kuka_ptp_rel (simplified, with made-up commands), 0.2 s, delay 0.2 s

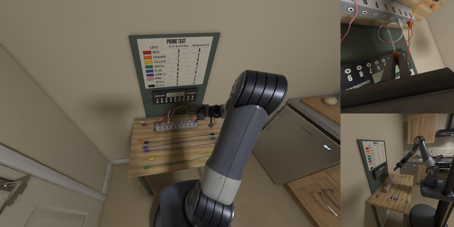R joints 31 37 98 74 65 56, 536 -57 1082, 55 69 -48, -75 65 8, 12. Torso joints 581. Base. Head -8 45. Camera 21 141 1609, 70 -10 -71, -14 -99 0

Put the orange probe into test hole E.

PTP_REL {A1 -5.70, A2 3.46, A3 4.88, A4 21.74, A5 -0.22, A6 -15.10}
GRIP(0.0)
